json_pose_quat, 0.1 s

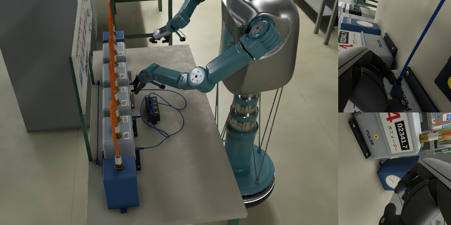R 400 -358 172, 0 -54 -84, 100 0 0, 13, tips 18 28 106, 17 67 107, 7 44 74. L 566 -81 58, 53 1 -85, -1 100 0, 2, tips 18 -34 107, 19 -57 108, 6 -46 62. Base. Camera 590 1507 1204, -10 -77 -63, -99 13 -1
{"right": {"position": [0.400, -0.358, 0.172], "rotation": [0.199, 0.679, 0.678, -0.200], "gripper": 0.013, "thumb": [0.018, 0.028, 0.106], "index": [0.017, 0.067, 0.107], "middle": [0.007, 0.044, 0.074]}, "left": {"position": [0.566, -0.081, 0.058], "rotation": [0.273, -0.005, 0.962, 0.002], "gripper": 0.002, "thumb": [0.018, -0.034, 0.107], "index": [0.019, -0.057, 0.108], "middle": [0.006, -0.046, 0.062]}, "base": [0.000, 0.000, 0.000]}

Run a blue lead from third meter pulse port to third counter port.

{"right": {"position": [0.401, -0.358, 0.171], "index": [0.018, 0.066, 0.107]}, "left": {"position": [0.573, -0.079, 0.060], "rotation": [0.274, -0.005, 0.962, 0.002], "gripper": 0.001, "thumb": [0.019, -0.048, 0.100], "index": [0.021, -0.045, 0.101]}}
